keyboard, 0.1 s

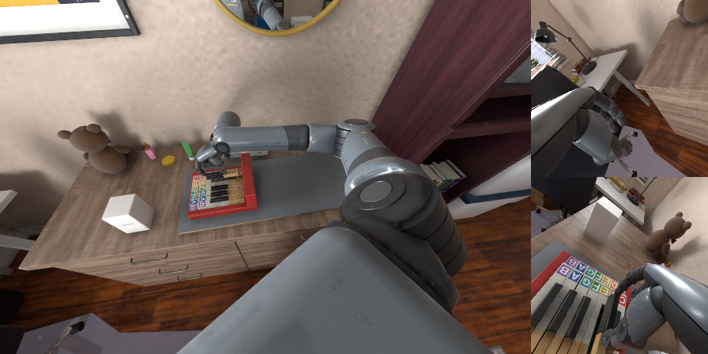R -215 532 440, 5 100 1, -100 5 3, 39, tips 16 8 124, 27 84 125, 6 45 64, -14 42 57. L -625 469 -72, -1 100 2, 89 2 -45, 23, tips 17 -27 124, 25 -67 125, 6 -67 125, -14 -68 121. Base. Head -38 52. Camera 649, -2 79 61, 100 2 0

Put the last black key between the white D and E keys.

R> d1 f2 x15
